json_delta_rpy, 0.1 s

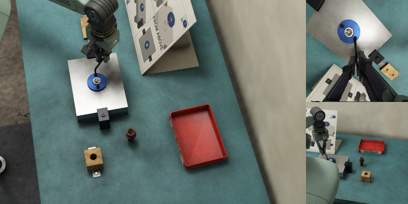R 632 71 111, -2 1 -100, -67 74 2, 6. Base. Camera 552 -739 1443, 13 42 -90, 98 -22 4

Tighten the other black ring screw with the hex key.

{"arm": {"position": {"x": 2.6, "y": -5.2, "z": 0.0}, "rotation": {"roll": -0.1, "pitch": -0.1, "yaw": -6.9}, "grip": 0.00}}
